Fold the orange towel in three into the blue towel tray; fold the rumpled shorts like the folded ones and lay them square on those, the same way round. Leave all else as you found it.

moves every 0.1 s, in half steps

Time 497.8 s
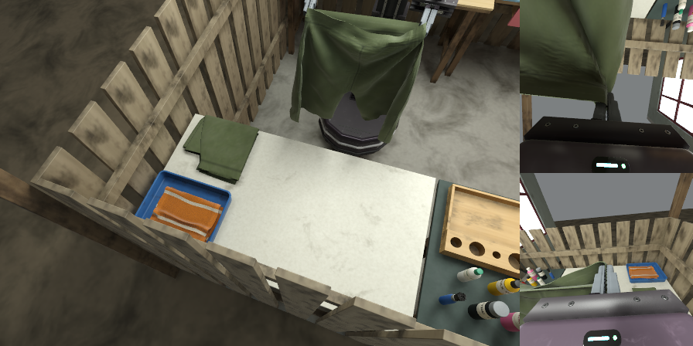C563 R523658457469524408405501532003e510684579 L598659427459525412591501458002e705667479

R498500504
hold
L504498502
R497502502 L504500502
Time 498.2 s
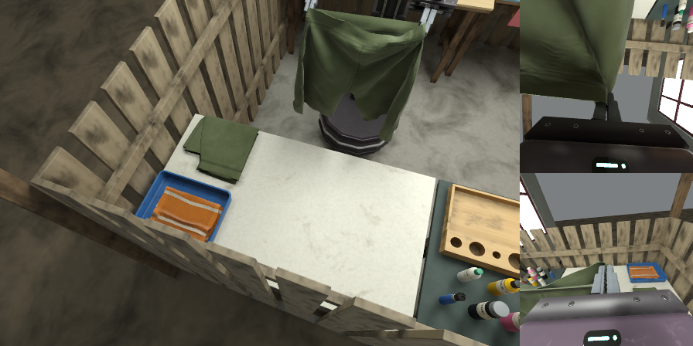C563 R523658457470524408405501531003e510684579 L598659427459525412591501458002e705667479

R497510502e498506501 L504506502e503504500
R497522502e498520501 L506520501e503518500
R498536504e498534501 L504534499e503532500
R497548502e499540506 L504544499e507534499
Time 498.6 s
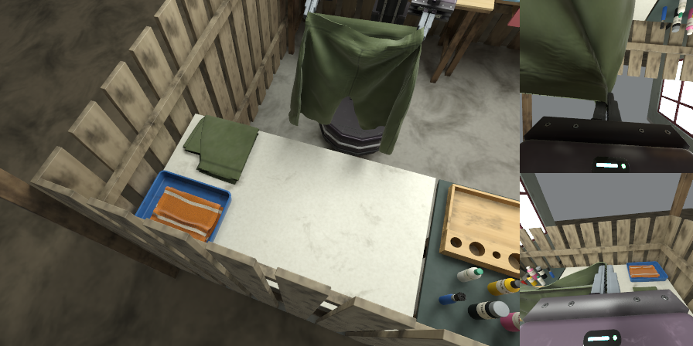C563 R523663457470524408405501531003e509688580 L598664427459525412591501458002e705671479

R497554502e499540511 L504550499e511530501
R498546504e499538508 L504544502e508532501
R498536504e498536501 L504536502e503534500
R497536502e500536500 L506534501e502534499
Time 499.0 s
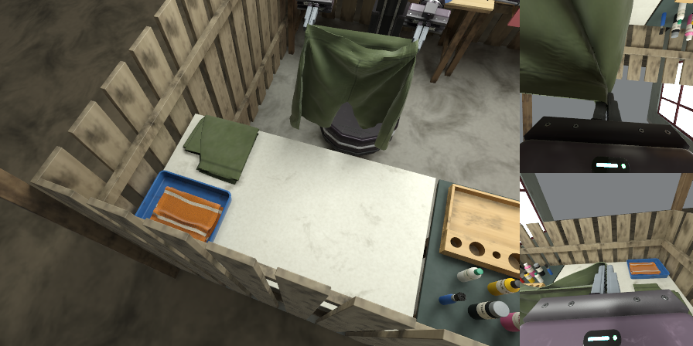C563 R524673457470524408405500532003e509697581 L598674427459525412591501458002e706679479

R497536502e499538498 L506534501e502536499
R497540502e500540500 L504538499e503536500
R497538502e500538500 L504538499e503536500
R497536502e500538500 L506534501e502536499
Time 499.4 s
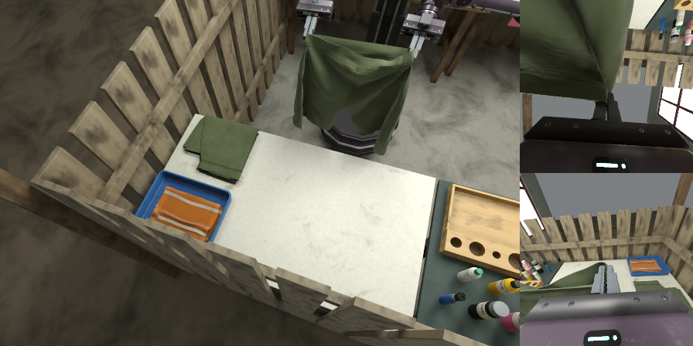C563 R523682457470524408405500531003e509705581 L598682427459525412591501458002e706687479

R498536504e500538500 L506536501e502536499
R498538504e500538500 L504536499e502538499
R497534502e500538497 L504532499e500540500
R497524502e501538489 L506522501e493542498
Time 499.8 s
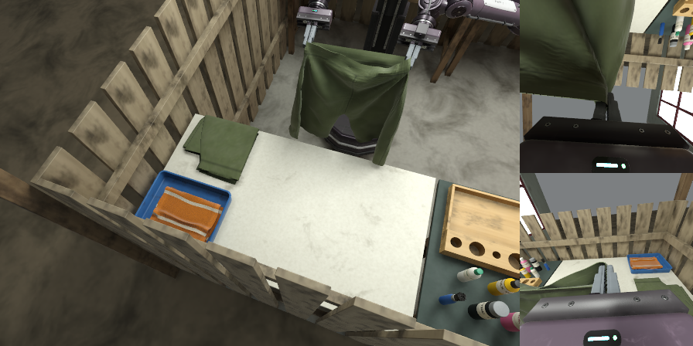C563 R523690457470524408405500531003e509714581 L598690427459525412591501458002e706696479

Le496524498
hold
hold
L504500502
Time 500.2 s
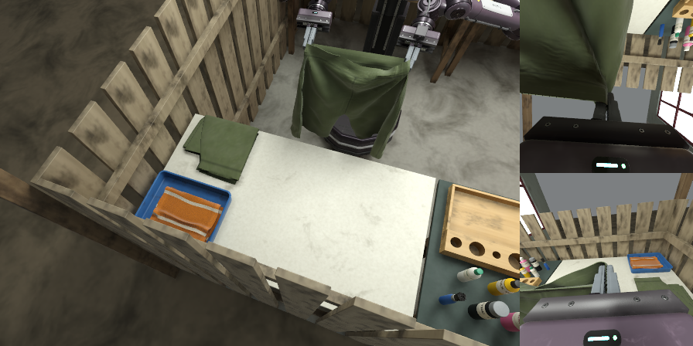C563 R524691457470524408405501531003e510716579 L598691427459525412591501458002e705699479

hold
hold
hold
R497506502 L506502501
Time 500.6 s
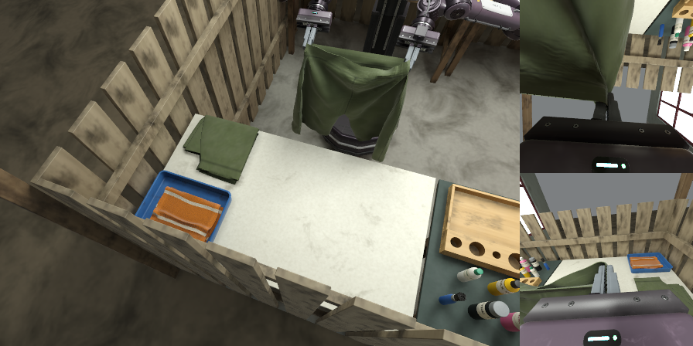C563 R523691457470524408405501531003e510716579 L598691427459525412591501458002e705699479

R501524502504502499500 L510522500503498498500
R506546501509504498500 L513542497506498495500
R507556499510504497500 L515552496509498495500
R508558501512504496500 L516556498511498494500
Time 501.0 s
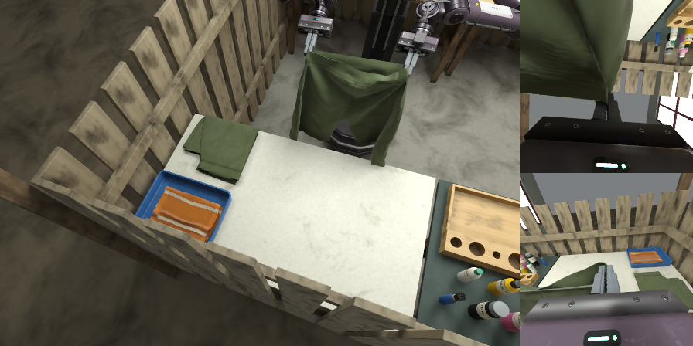C563 R525699456469529410406500533003e510718580 L599699426460530413591501459002e706700480

R508558501512504496500 L516556498512496493500
R508558501512504496500 L516556498511496494500
R506558501513504494500 L516556498511498494500
R508560501515504496500 L516556498512498493500
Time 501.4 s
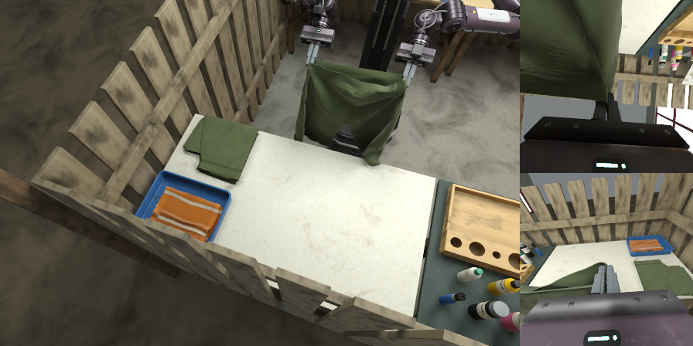C563 R527711456468539414406501535003e513721579 L602711426463539415592500460002e707704481

R508560501513504497500e507508492 L516556498512496493500
R506558501513504494500e505508493 L515558496512496493500
R506558501513502494500e511514491 L513554497512498493500
R507560502513502494500e514516492 L514556499513500494500
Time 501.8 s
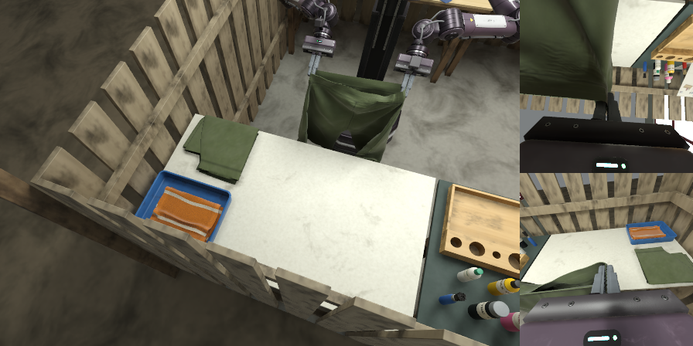C563 R529723455468548418407500536003e515724577 L604723425467548419593500462002e707707483

R507560502515502496500e515516490 L514556499513498494500
R507558502515502496500e517516489 L513556497512498493500
R505560503515502493500e517516489 L512556499512500493500
R504560502515502493500 L512558499515500493500
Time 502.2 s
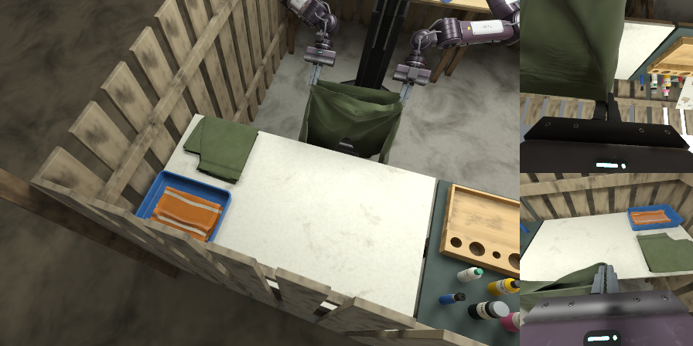C563 R531736455470558424407500537003e518727575 L606736425469558424593500462002e706710484

R506558501515502496500 L512556499515500493500
R507558502516502495500 L513556497515500493500
R505558503516502495500 L512558499515500493500
R504560502516502495500 L513558500515500493500
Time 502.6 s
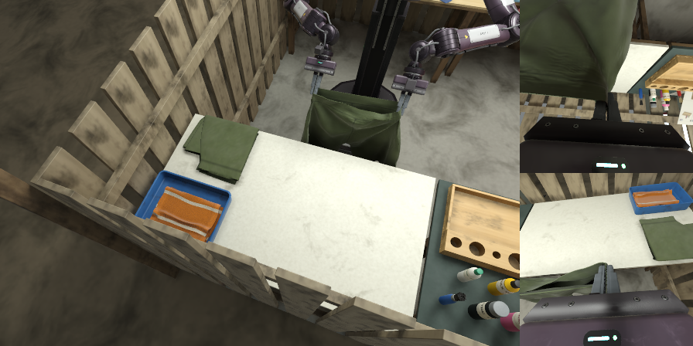C563 R532748455472567432407500538003e523731572 L608748424472568432593500462002e704713485

R504560502515500493500 L512556499515500493500
R507560502517500492500 L512556499515500493500
R505560503518502494500 L512558499517500492500
R504558502518502494500 L512558499517500492500
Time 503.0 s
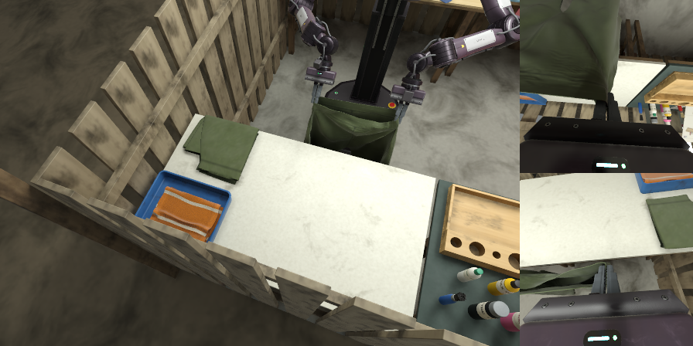C563 R534761454476577440407501538003e528734569 L609760424476576440593500462002e702715485

R504558502518500494500e517504476 L512558499517500492500
R504560502518500494500 L513558500517500492500
R502560503518502494500 L510558500517500492500
R502560503518502494500 L510558500518500491500
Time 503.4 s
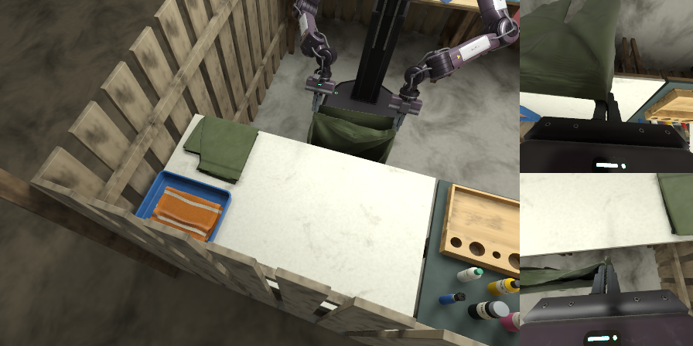C563 R535773454481585451407501538003e532735564 L611773424480585451593500463002e697717485

R502558503519500495500 L512556499518500491500
R502558503519500495500 L512556499518500491500
R502558503519502492500 L510558500518500491500
R504556505518502494500 L509554498517500492500
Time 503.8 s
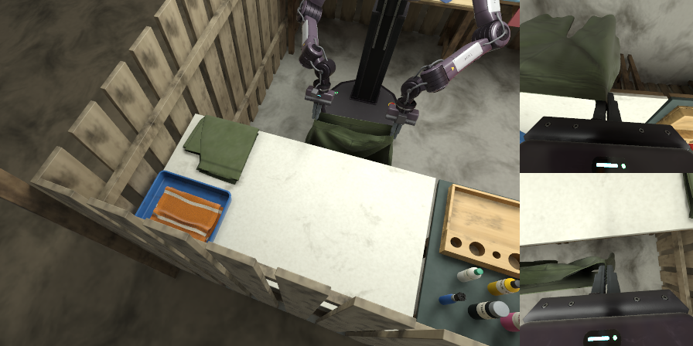C563 R536786454486592463407501538003e536735557 L612785424485592463593500463002e690718484

R501536504512500496500 L509534498
L507510499503500498500
hold
hold
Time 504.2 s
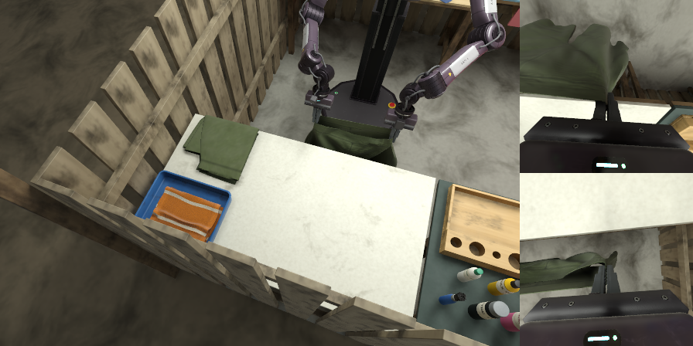C563 R537790454488594468407501537003e538735555 L612790424487594468593500463002e687719483

hold
hold
hold
R498500504 L506500501
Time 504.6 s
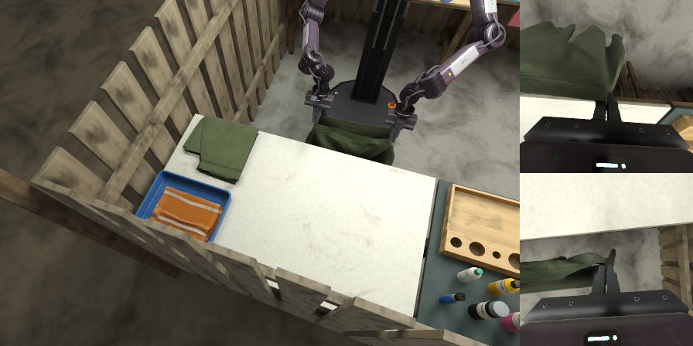C563 R537790454488594468407501537003e538735555 L612790424487594468593500463002e687719483

hold
hold
R497502502500508500500 L506500498501494502500
R496502501498516497500 L505500496501486504500
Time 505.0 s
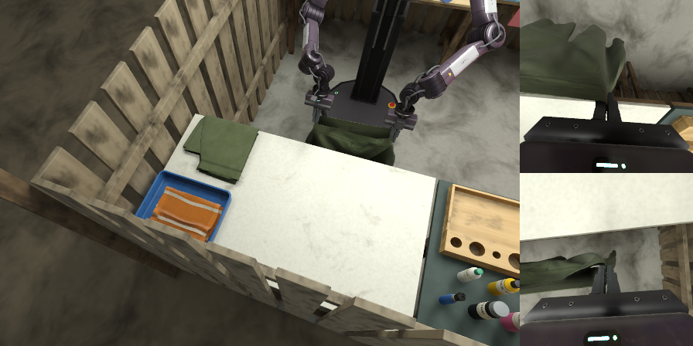C563 R537790454488594468408501539003e538735555 L612790423487594468594501465002e687719483

R496502501496520495500 L503500495499482506500
R494502499498522494500 L503500495501478507500
R494502499497526492500 L503498495502476509500
R494502499495528491500 L503500495502474509500
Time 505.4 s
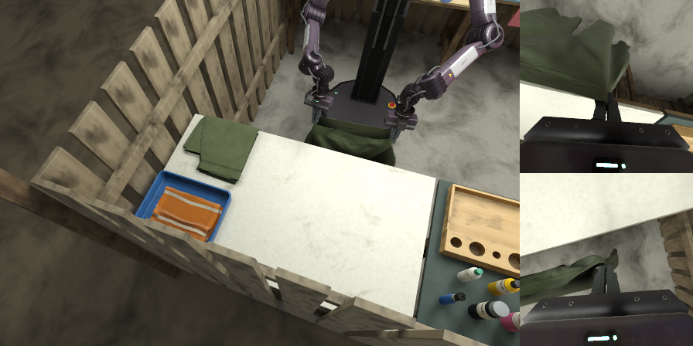C563 R536790453487594468416507554003e540736555 L612790422487594467598507480002e687720484

R496502498495530491500 L503500495503470510500
R496500498495532491500 L502500493503468510500
R496500498494532489500 L501500492503468510500
R495500497493532491500e506504501 L502500493503468510500
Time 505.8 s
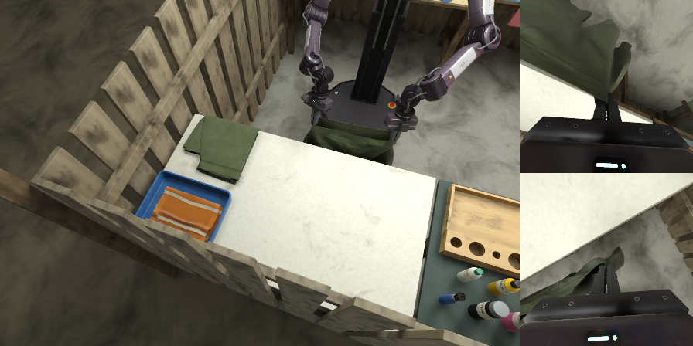C563 R535790452487594467431515571003e543738556 L612790421487593467599515503002e686722486

R496502498494532489500 L501500494503468513500
R496502498494532489500 L501500494503468513500
R498500497494532489500 L501498494501470512500
R496498495494532489500 L499498496503470510500e490514510
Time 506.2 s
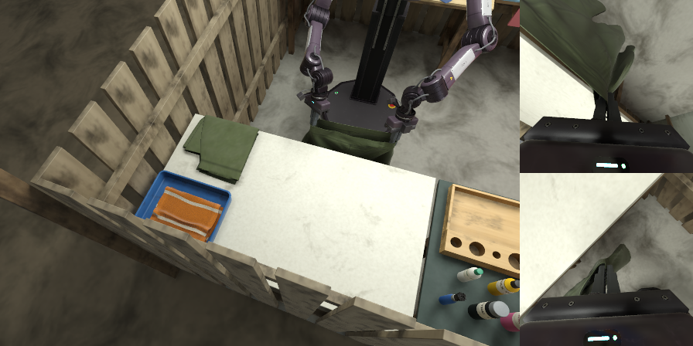C563 R534791451486593466451523584003e545739556 L612790419487593465594523526002e685724487

R498500497494530489500 L499500496504470512500
R496500498494526492500 L499500496503472510500
R498500497494524492500 L499498496502476509500
R499500498495524491500 L500498497502478509500
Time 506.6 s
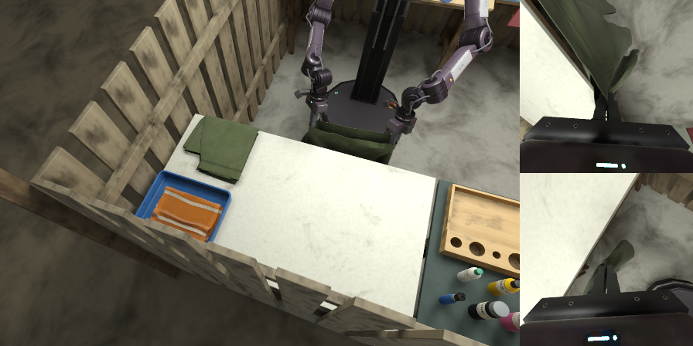C563 R533791449486593465472530591003e547740556 L612790418487593465584529546002e683727489

R499500498497520492500 L500498497502480509500
R499498498496516495500 L500500500501484507500
L500500500501490504500
hold
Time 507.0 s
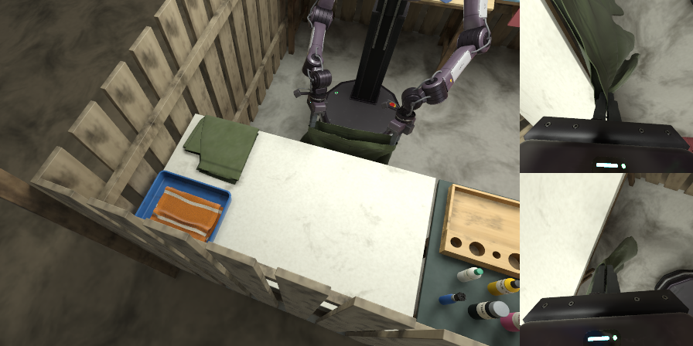C563 R533791449486593465484533593003e548741556 L612791417486593465577533556002e683728490

hold
hold
hold
hold
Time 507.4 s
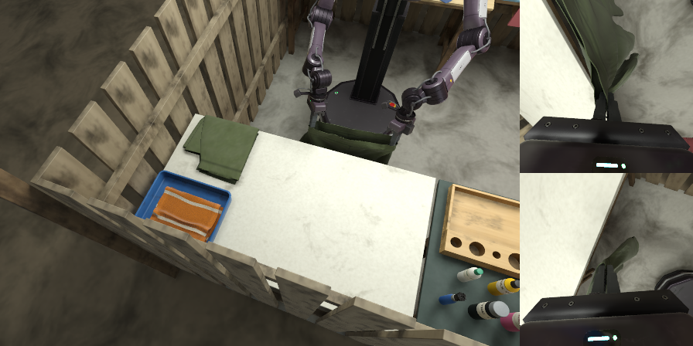C563 R533791449486593465483533593003e548741556 L612790417486593465576532556002e683728490

L500498503
hold
hold
hold
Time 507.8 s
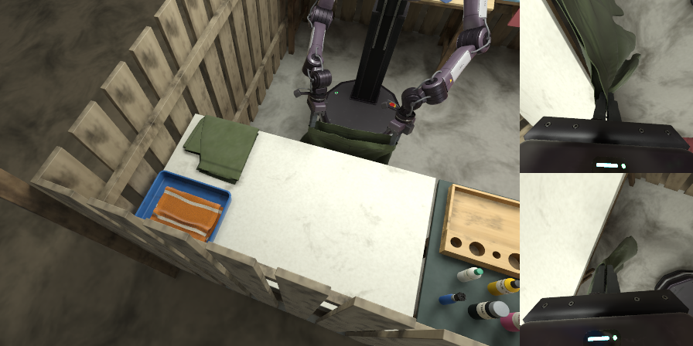C563 R533791449486593465483533593003e548741556 L612790417486593465577532556002e683728490

hold
hold
hold
hold
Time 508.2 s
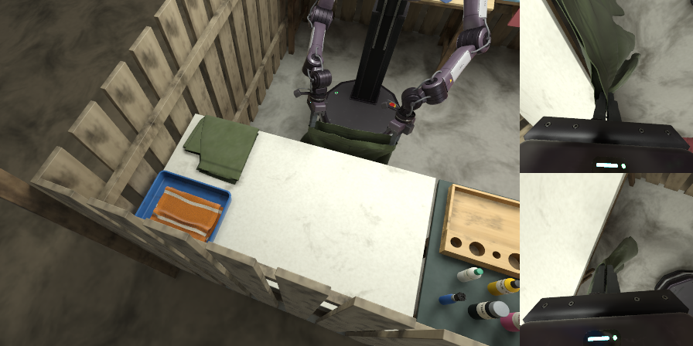C563 R533791449486593465483533593003e548741556 L612790417486593465577532556002e683728490

hold
hold
hold
hold
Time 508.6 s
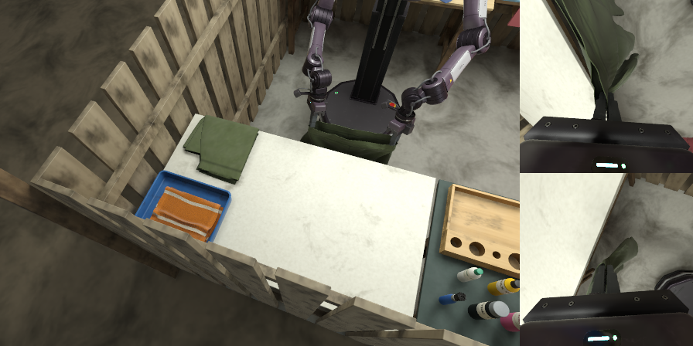C563 R533791449486593465483533593003e548741556 L612790417486593465577532556002e683728490

B503500500
B509500500
L500500500 B516500500
B521500501
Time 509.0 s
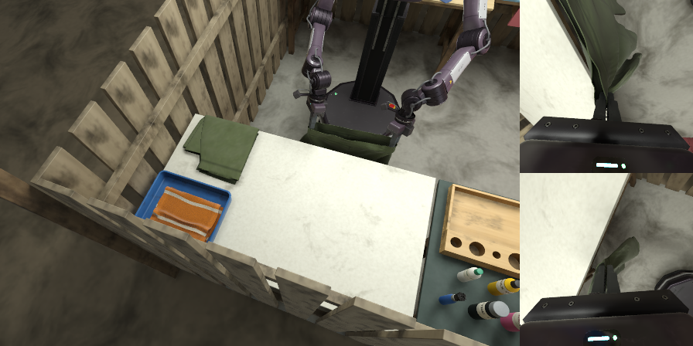C563 R532791446486593465483533593003e547741553 L610790414486593465576533556002e682728487

B527500501
B532500501
B536499501
B540499501
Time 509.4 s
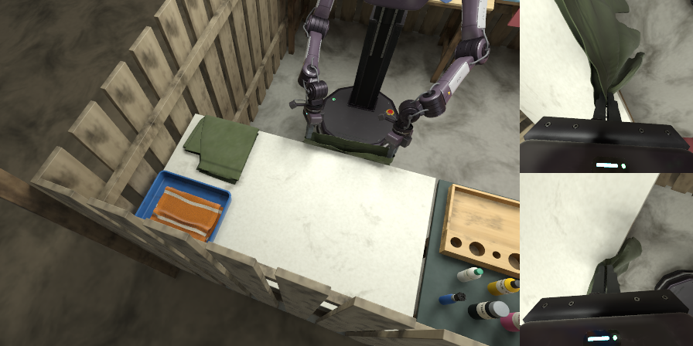C563 R527791433486593465483533593003e542741540 L606790401486593465576532556002e677728474

B543500501
B546500501
B547500502
B548499502
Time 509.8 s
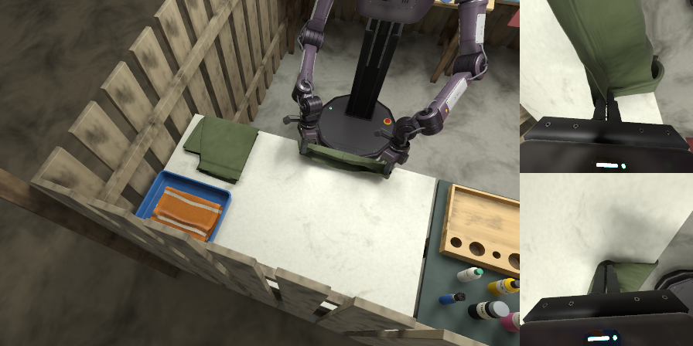C563 R520791414486593465483532593003e535741521 L599790383487593465576532556002e670728456

B548499501
B548500501
B546500501
B543500501
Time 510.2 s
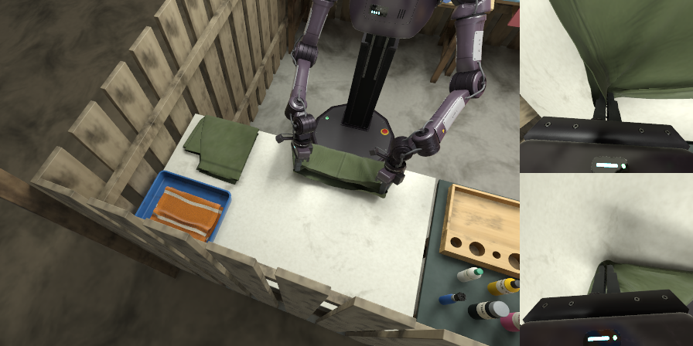C563 R513791394486593465483532593003e527741501 L592790363487593465576532557002e662728437

B540499501
B537500501
B532500501
B527500501
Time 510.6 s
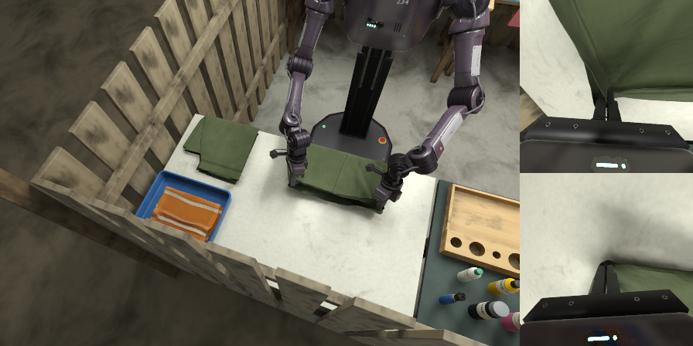C563 R507791378486593465482532593003e521741486 L586790348487593465576532557002e657728421

B522499501
B516500500
B510500500
hold
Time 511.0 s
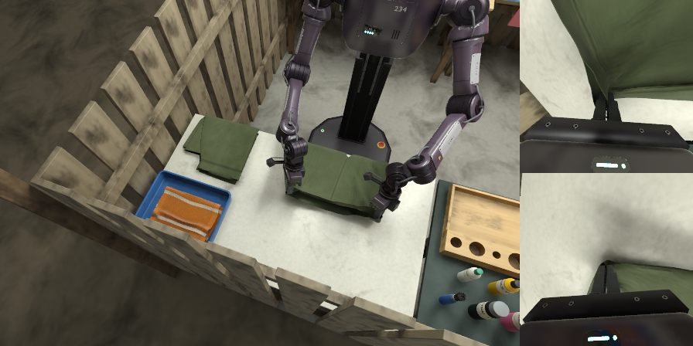C563 R504791371486593465482532593003e518741479 L584790340487593465576532557002e654728415

hold
hold
hold
hold
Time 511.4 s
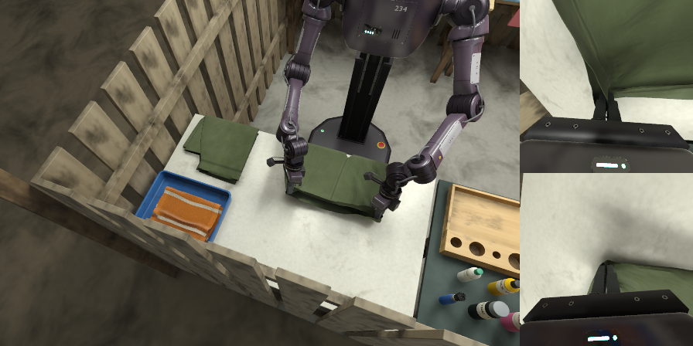C563 R504791371486593465482533593003e518741479 L584790341487593465576532557002e654728415

hold
hold
hold
hold
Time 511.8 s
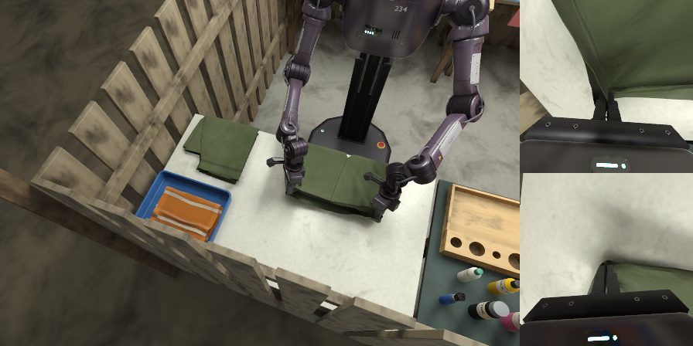C563 R504791371486593465482532593003e518741479 L584790341487593465576532557002e654728415

hold
hold
hold
hold
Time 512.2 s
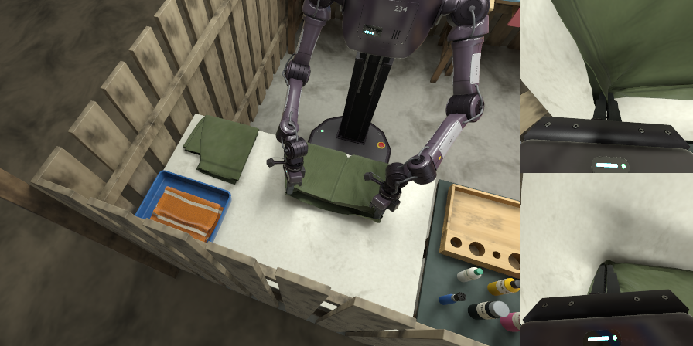C563 R504791371486593465482532593003e518741479 L584790341487593465576532557002e654728415

hold
hold
hold
B503500500
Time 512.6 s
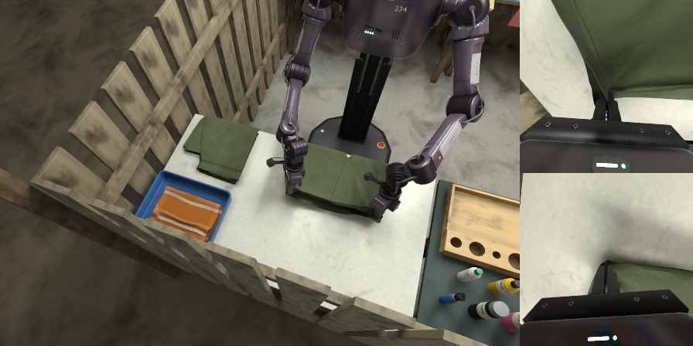C563 R504791371486593465482532593003e518741479 L584790341487593465576532557002e654728414

B509500500
L500500500 B517500500
B526500501
B533501501
